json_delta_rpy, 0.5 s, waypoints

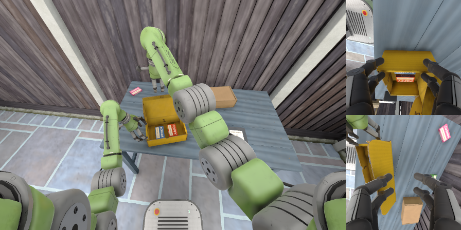R 672 81 1087, 14 2 -99, 97 19 14, 45, tips 18 -31 146, 18 30 146, -18 31 146, -18 -31 146. L 517 178 869, 7 -41 -91, 98 18 0, 84, tips 18 50 147, 18 -50 147, -18 -50 147, -18 50 146. Base. Head 0 52. Camera 107 2 1554, 61 0 -79, 0 -100 0

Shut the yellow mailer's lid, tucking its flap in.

{"right": {"position": {"x": -46.9, "y": -7.6, "z": -24.5}, "rotation": {"roll": -0.5, "pitch": 3.6, "yaw": 0.0}, "thumb": {"thumb_x": 0.0, "thumb_y": -0.2, "thumb_z": 0.0}, "index": {"index_x": 0.0, "index_y": 0.3, "index_z": 0.1}, "middle": {"middle_x": 0.0, "middle_y": 0.3, "middle_z": 0.1}, "ring": {"ring_x": 0.0, "ring_y": -0.3, "ring_z": 0.1}}, "left": {"position": {"x": -1.9, "y": -1.2, "z": -8.4}, "rotation": {"roll": 0.7, "pitch": 0.0, "yaw": 0.2}, "thumb": {"thumb_x": 0.0, "thumb_y": 0.2, "thumb_z": 0.0}, "index": {"index_x": 0.0, "index_y": 0.5, "index_z": 0.0}, "middle": {"middle_x": 0.0, "middle_y": 2.0, "middle_z": 1.0}, "ring": {"ring_x": 0.0, "ring_y": 0.3, "ring_z": 0.4}}}
